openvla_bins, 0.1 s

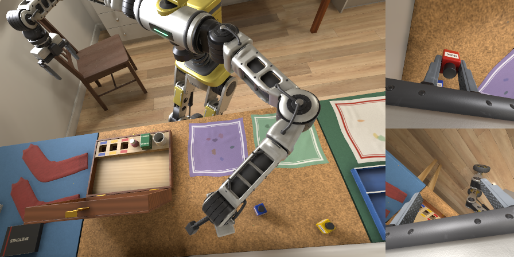R -533 -263 840, 16 47 87, 40 -84 38, 110. L 91 281 635, 15 47 87, -24 -84 49, 31. Base. Camera 793, -16 -47 -87

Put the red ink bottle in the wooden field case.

128 128 128 128 128 128 255 115 117 127 128 125 119 51 128 128 128
